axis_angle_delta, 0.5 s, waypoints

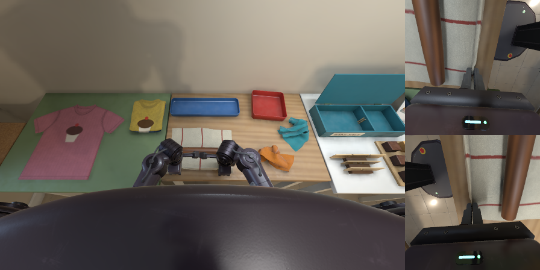R 324 -89 32, 0 0 -100, 100 -1 0, 2. L 329 111 33, 0 0 -100, -100 1 0, 6. Base. Head 0 62. Camera 117 0 756, 47 0 -88, 0 -100 0

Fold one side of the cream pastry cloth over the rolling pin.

right position: 3.1 0.0 2.5; rotation: -0.99 -0.07 0.10 0.1; gripper: 0.4
left position: 2.7 0.0 2.1; rotation: 0.71 0.03 0.70 0.2; gripper: 0.4
base: 0.0 0.0 0.0
head: 0.0 -0.1
